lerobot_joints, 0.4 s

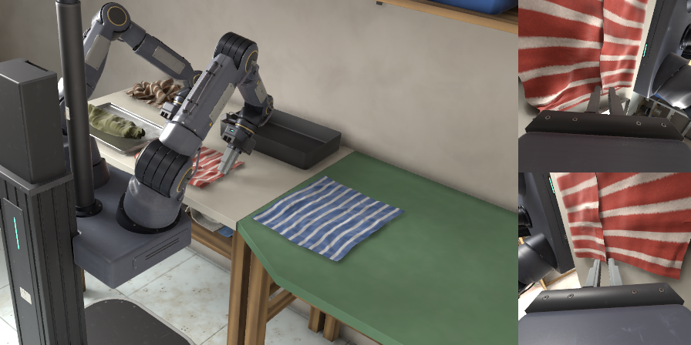R joints -18 52 -12 86 -1 85 -75, 384 -110 24, -64 0 -77, 77 0 -64, 14. L joints 6 51 22 92 -22 86 -57, 368 135 24, -64 0 -77, -77 0 64, 14. Torso joints 417. Base. Camera -837 -1174 919, 69 53 -49, 63 -77 7
{"right_j1.pos": -18.4, "right_j2.pos": 52.4, "right_j3.pos": -11.8, "right_j4.pos": 86.4, "right_j5.pos": -0.8, "right_j6.pos": 84.6, "right_j7.pos": -74.8, "right_grip.pos": 13, "left_j1.pos": 6.3, "left_j2.pos": 50.7, "left_j3.pos": 21.7, "left_j4.pos": 91.6, "left_j5.pos": -22.1, "left_j6.pos": 86.4, "left_j7.pos": -57.1, "left_grip.pos": 13, "t1.pos": 417.1, "forward.pos": 0.0, "left.pos": 0.0, "turn_left.pos": 0.0}

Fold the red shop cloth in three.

{"right_j1.pos": -19.4, "right_j2.pos": 52.2, "right_j3.pos": -13.2, "right_j4.pos": 83.1, "right_j5.pos": -0.6, "right_j6.pos": 85.4, "right_j7.pos": -75.6, "right_grip.pos": 15, "left_j1.pos": 5.6, "left_j2.pos": 50.3, "left_j3.pos": 21.9, "left_j4.pos": 88.2, "left_j5.pos": -22.8, "left_j6.pos": 87.5, "left_j7.pos": -58.0, "left_grip.pos": 15, "t1.pos": 418.1, "forward.pos": 0.0, "left.pos": 0.0, "turn_left.pos": 0.0}
